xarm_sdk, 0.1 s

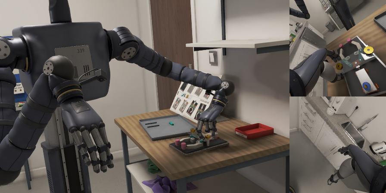R 469 -133 262, 0 0 -100, 100 0 0, 96, tips 15 -12 123, 21 106 124, 4 106 125, -13 107 122, -28 104 102. L 210 530 69, 1 0 -100, 15 99 0, 45, tips 15 -17 124, 24 -76 125, 7 -77 125, -10 -40 66, -22 -40 59. Base. Camera 1059 -404 524, -79 57 -20, 60 80 -9
right.set_servo_cartesian([468.8, -133.3, 262.4, 180.0, 0.0, 90.0])
right.set_gripper_position(850)
right.move_thumb(15.0, -11.9, 123.1)
right.move_index(21.1, 105.6, 124.2)
right.move_middle(4.0, 106.2, 125.3)
right.move_ring(-12.5, 106.7, 121.6)
right.move_little(-28.1, 104.3, 102.2)
left.set_servo_cartesian([209.7, 529.6, 68.5, 179.7, 0.6, 171.2])
left.set_gripper_position(400)
left.move_thumb(15.0, -16.6, 124.4)
left.move_index(23.6, -76.3, 125.0)
left.move_middle(6.5, -77.2, 125.1)
left.move_ring(-9.8, -39.9, 65.9)
left.move_little(-21.5, -39.6, 59.1)
base.move(0.0, 0.0, 0.0)

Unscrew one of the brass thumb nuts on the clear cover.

right.set_servo_cartesian([469.2, -133.5, 262.2, 180.0, 0.0, 90.0])
left.set_servo_cartesian([209.3, 530.8, 68.3, 179.7, -0.1, 146.2])
left.set_gripper_position(336)
left.move_thumb(15.0, -21.6, 124.4)
left.move_index(23.6, -72.3, 125.0)
left.move_middle(6.5, -72.2, 125.1)
left.move_ring(-9.9, -39.8, 65.9)
left.move_little(-21.2, -39.5, 58.5)
base.move(0.1, 0.0, 0.0)
